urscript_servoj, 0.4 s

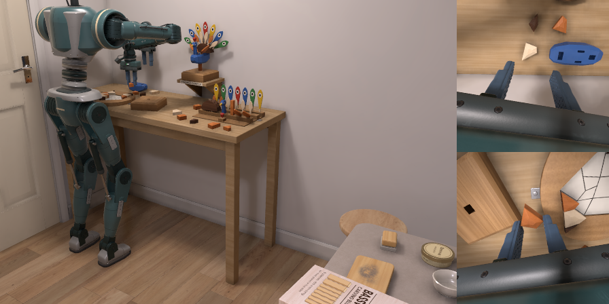R joints 83 23 -105 119 -104 78 89, 316 -44 118, -1 -1 -100, -16 99 -1, 31. L joints 87 12 -93 70 -91 86 -133, 529 31 189, -1 0 -100, 20 98 0, 55. Torso joints 480. Base. Camera -1414 -1844 643, 78 52 -36, 56 -83 0
servoj([1.4521, 0.4087, -1.8374, 2.0798, -1.8168, 1.3598, 1.5537]) # right
rq_move(182) # right
servoj([1.5182, 0.2136, -1.6154, 1.2295, -1.5917, 1.5041, -2.3237]) # left
rq_move(127) # left
set_torso([0.480])
set_base([0.000, 0.000, 0.0000])

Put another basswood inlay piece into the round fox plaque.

servoj([1.3784, 0.0654, -1.8719, 1.8395, -1.8431, 1.3238, 1.1717]) # right
rq_move(188) # right
servoj([1.3518, 0.1028, -1.6805, 0.9597, -1.6730, 1.3367, -2.4622]) # left
